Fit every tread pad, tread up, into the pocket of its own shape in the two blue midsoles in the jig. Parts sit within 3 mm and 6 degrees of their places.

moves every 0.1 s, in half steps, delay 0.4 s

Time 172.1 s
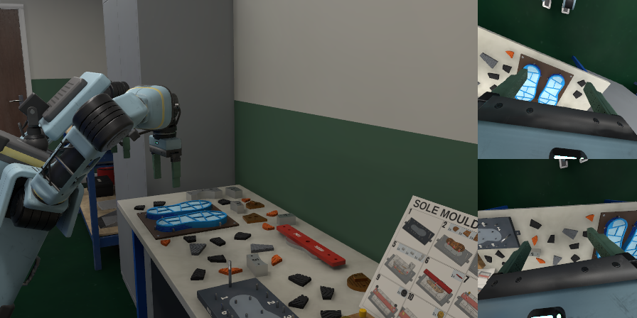C512 R447581568500600500443500582110e428529494 L396577645500600500442500582110e336542689

hold
R500504494 L507508493500502500500
R499510484 L519520482500504500460
R497524462 L540544461500508500460
R497538435 L565570438500514500460
R497550414 L584592420500520500460e591530449
R497560402 L593604409500522500470
R495560404 L596608406499522499500
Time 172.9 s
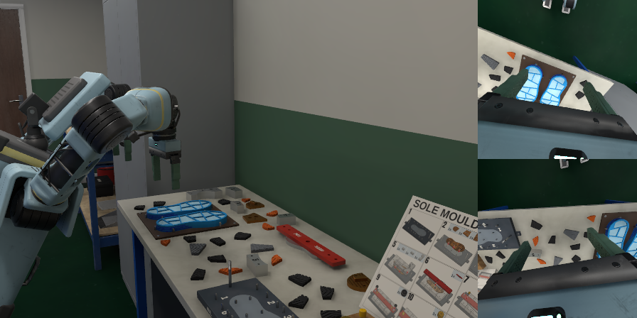C512 R447584564500600500443500582110e428531490 L400582641500600500445500583093e342544687

R494552411 L599608406499524499500
R496540433 L590610415500522497500e582562411
R497526459 L575614425500518497500e563564421
R499512479 L553598451500512497500e542556442
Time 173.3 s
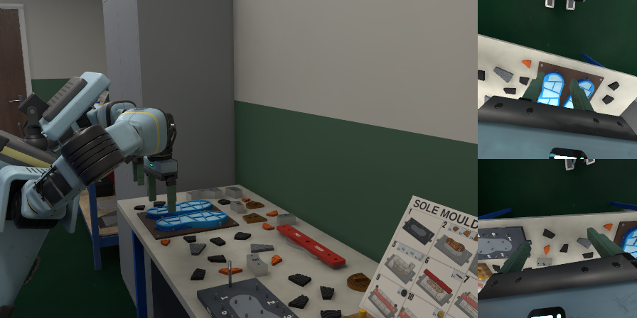C512 R446594547500600501443499582110e427542475 L417601625499600500457499590048e358550678

R499504493 L529574476499506499500e523540468
L513544491e507524490
Le503510497
hold
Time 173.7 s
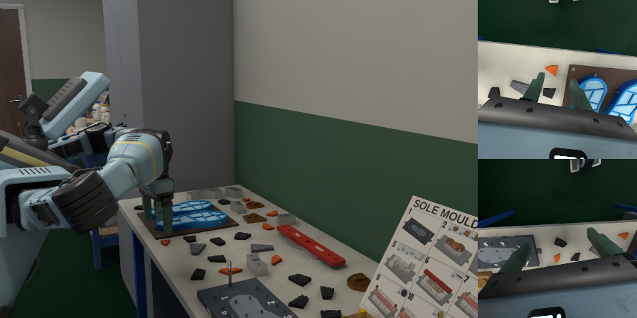C512 R446602534500600501443499582110e426564461 L436627607499600501472499596048e378567656

hold
L500500500
L501508501
L501518501
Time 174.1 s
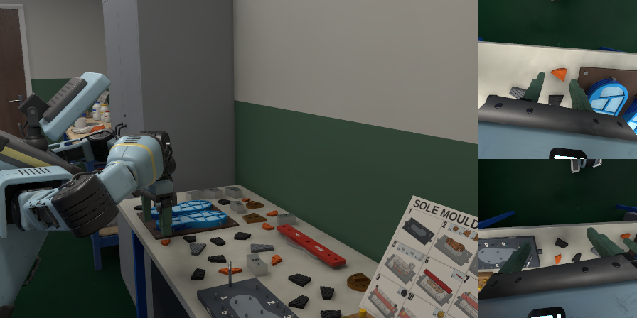C512 R446602534500600500443500582110e426564461 L438633605500600500472500596048e379570655

L503528503500498500500
L501532504
L503534503
L503530503
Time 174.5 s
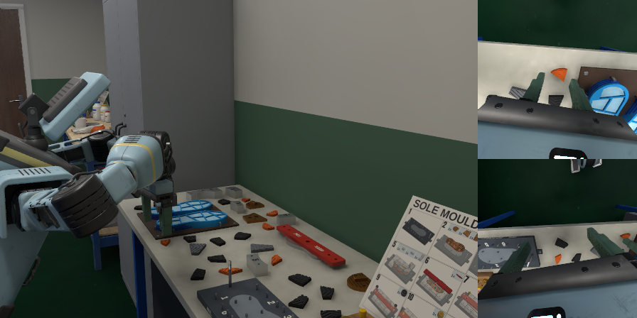C512 R446602534500600500443500582110e426564461 L438635606500600500472500596048e380571655

L501522501
L500512500
L500506500
hold
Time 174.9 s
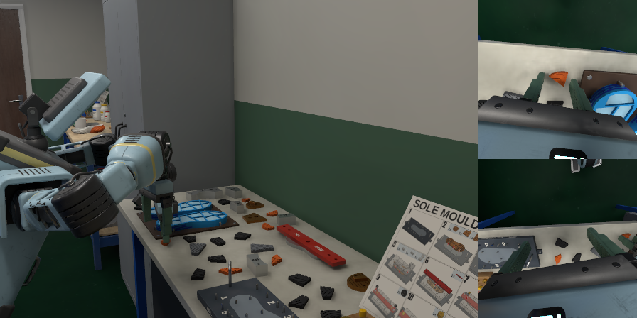C512 R446602534500600500443500582110e426564461 L439641606500600500471500596048e380574655

hold
L500498500500500500482
hold
hold
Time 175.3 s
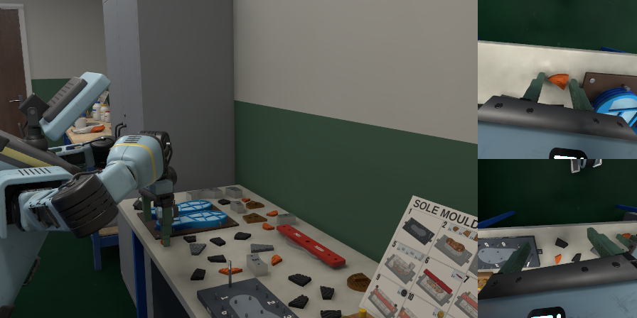C512 R446602534500600500443500582110e426564461 L438644606500600500471500596048e380576655

hold
hold
L500500500500500500494
hold
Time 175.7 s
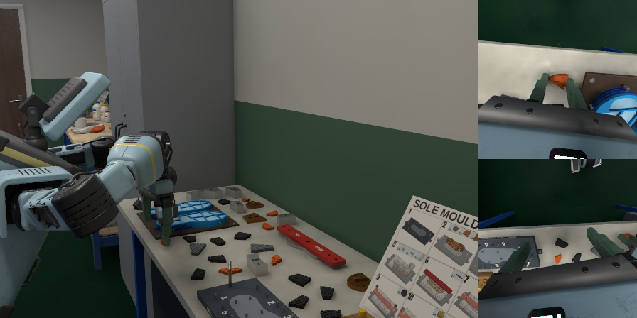C512 R446602534500600500443500582110e426564461 L438643606500600500471500596034e380576655

hold
L500480500
L500458503
L499434514e490462509
L499422528e485456516
L499436561e476466539
L496466590e469480555
L498484613
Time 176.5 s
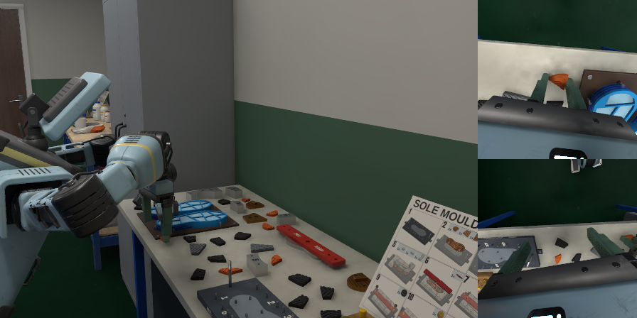C512 R446602534500600500443500582110e426564461 L438637607500600500471500596034e379572656

L495496624
L495500627
L496500623
L497500603e467500541
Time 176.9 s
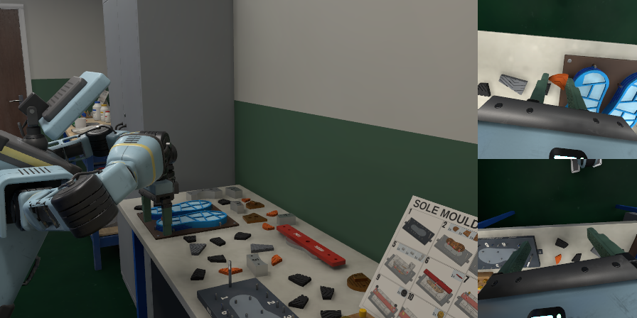C512 R446603534500600501443500582110e426564461 L438626622500600500471500596034e373566667

L497502579
L499502547
L501504521
hold
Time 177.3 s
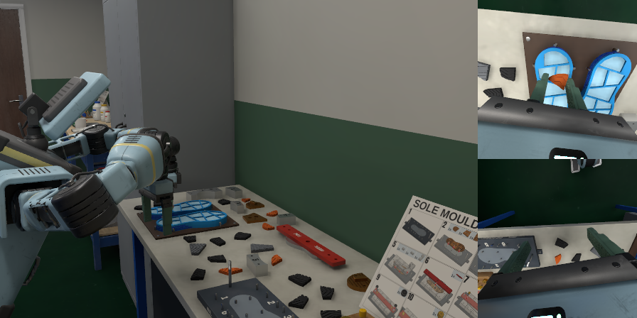C512 R446602534500600501443500582110e426564461 L436625649500600499471501596034e365568679

L500500500501498499500
hold
L500500500500500500500
hold
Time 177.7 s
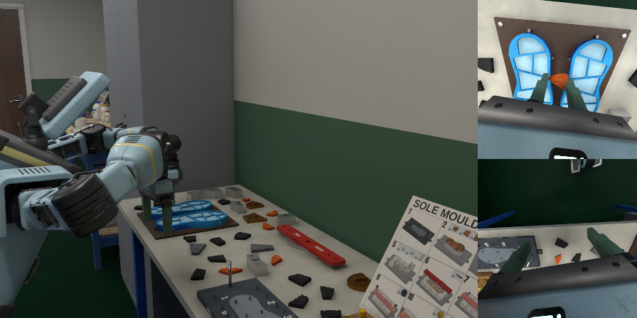C512 R446602534500600500443500582110e426564461 L436626658500600500472500596034e363569681

hold
B501500500
B508503504
B520509510
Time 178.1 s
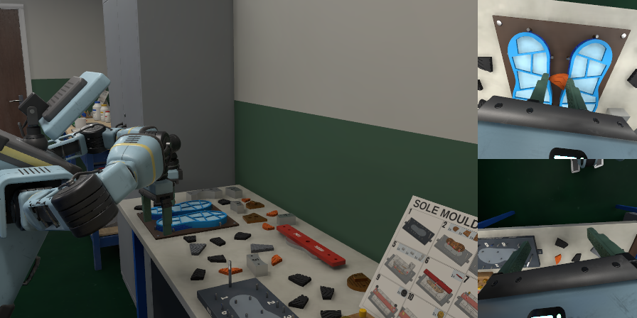C512 R446602534500600500443500582110e426564461 L436626658500600500471500596034e363569681

B534516516
B545521521
B550524524
B550524523
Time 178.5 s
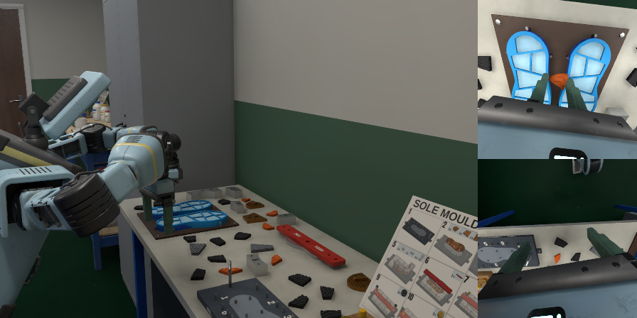C512 R448602538500600501442499581110e430564466 L437625662500600501470499595034e364569685

B545521521
B535516517
B522510511
hold
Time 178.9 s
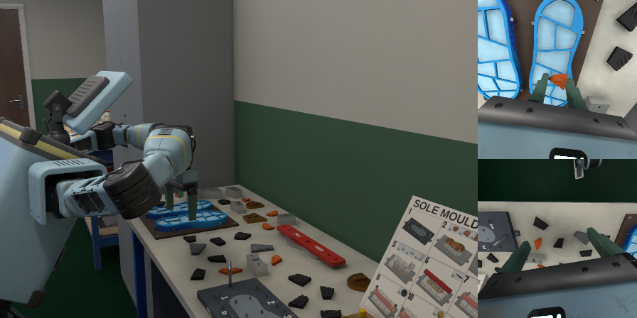C512 R460603564500600500437500578110e443564486 L441626687500600500464500593034e366569702

hold
hold
hold
hold
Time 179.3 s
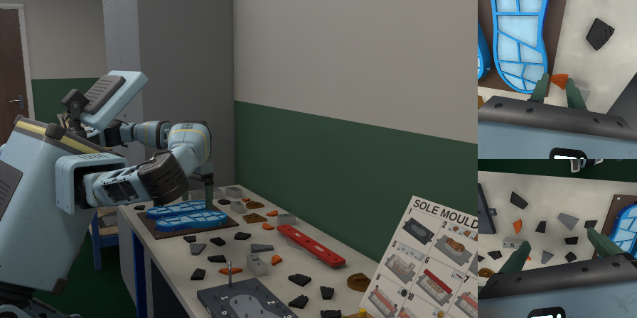C512 R467603584500600500434500575110e456564508 L443626706500600499460500592034e367569719

hold
hold
hold
L500496500500502500500
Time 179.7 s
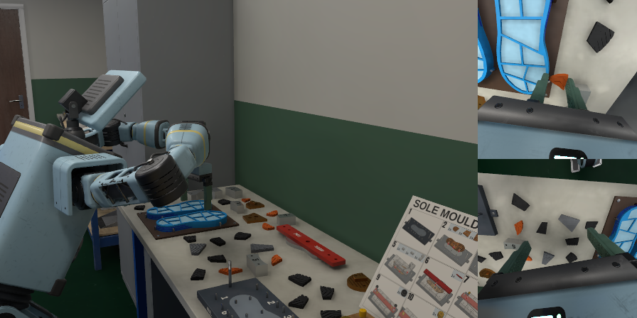C512 R466602582500600500434500575110e455564507 L443626704500600500460500592034e367569719

L501494501500506500500
L504496499500520500500
L509498495500540500500
L514500495500562500500
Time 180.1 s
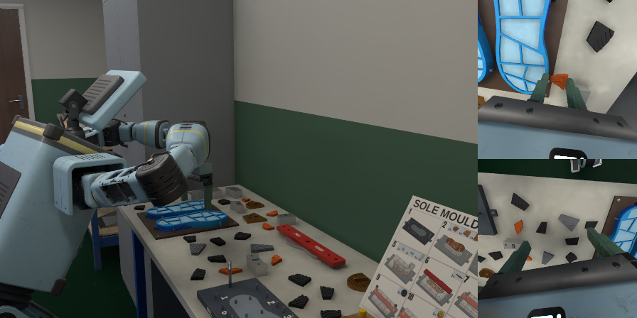C512 R466602582500600500434500575110e456564507 L443626704500600500461500592034e367569719

L519500494501578499500e518506487
L520500492501586499500e518502484
L520500492500590500500e521504481
L520502492500592500500
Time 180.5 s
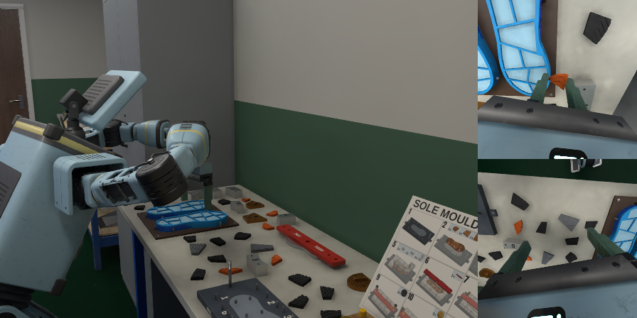C512 R466602582500600500434500575110e456564508 L444625703500600500489500599034e369570718

L521500494501592499500
L521500494501592499500
L520500492501592499500e521504481
L520500492501592499500e516502479
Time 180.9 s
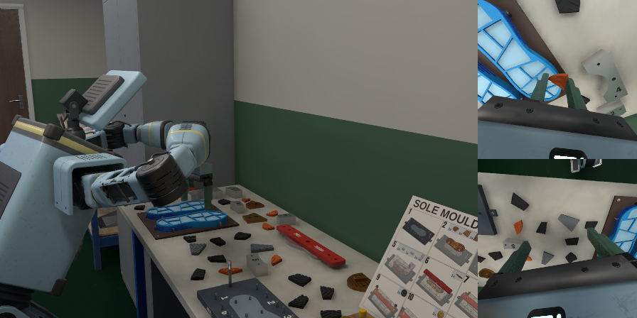C512 R466602582500600500434500575110e456564508 L449625702500600500553501585034e373571714

L520500492501592499500e519506480
L520502492500592500500e519506477
L520502492500592500500
L520498492501592499500
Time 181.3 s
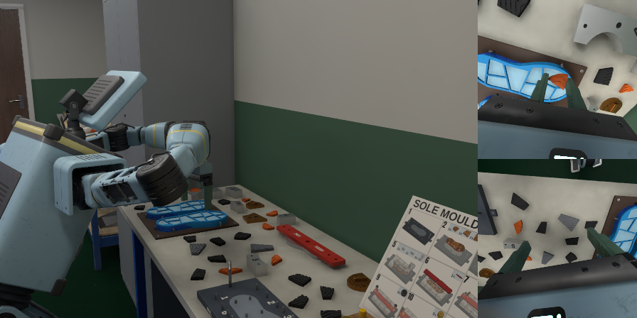C512 R466602582500600500434500575110e456564508 L454625700500600500595500531034e377573710

L520502492501588499500
L517512495500576500500
L514528495500562500500
L509536498501540499500
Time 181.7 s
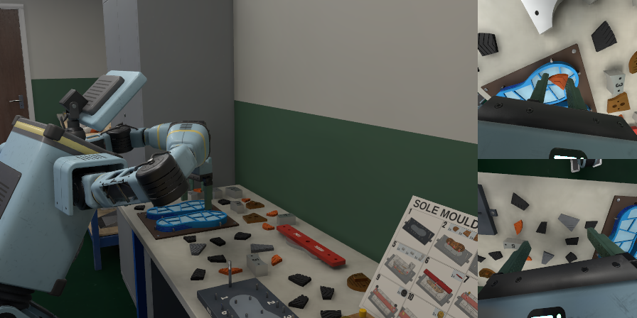C512 R466602582500600500434500575110e456564508 L458625699500600500593500463034e381575705

L504534499501518499500e500510500
L500520500500506500500
L500506500
hold
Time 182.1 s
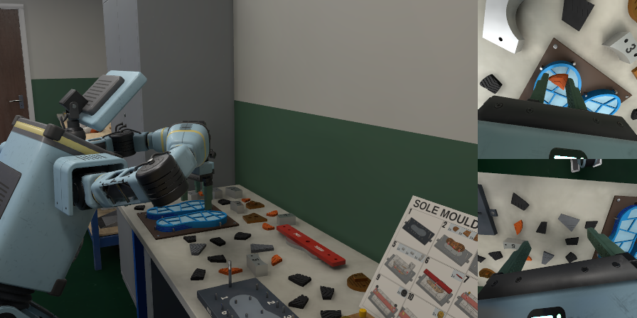C512 R466602582500600500434500575110e456564508 L461630698500600500567500426034e384579701

hold
L503504503500502500500
L504508504
L504510502
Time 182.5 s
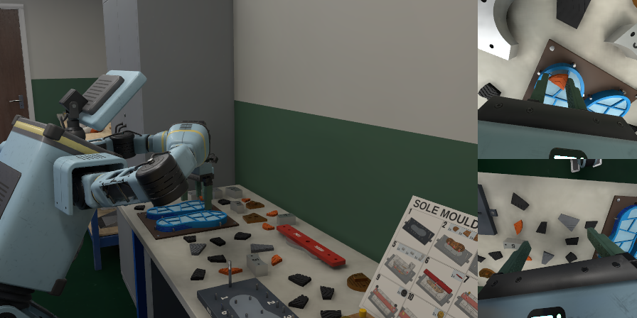C512 R466602582500600500434500575110e456564508 L461633698500600500565500424034e384579701

L501508499
L499506499
L499506501
L500506500
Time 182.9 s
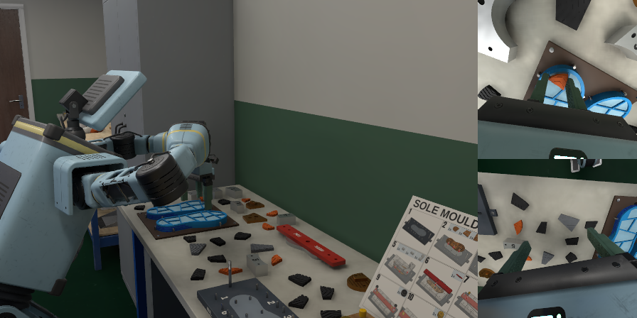C512 R466602582500600500434500575110e456564508 L462634698500600500564500423034e385580700

L500506500
L500504500
L500504500500500500510
L500502500500500500507
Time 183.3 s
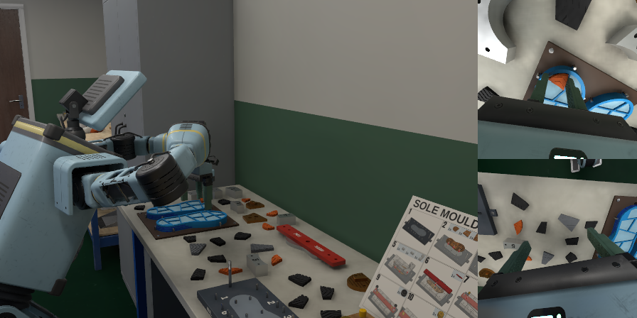C512 R466602582500600500434500575110e456564508 L462635698500600500564500423034e385581700

hold
hold
hold
hold
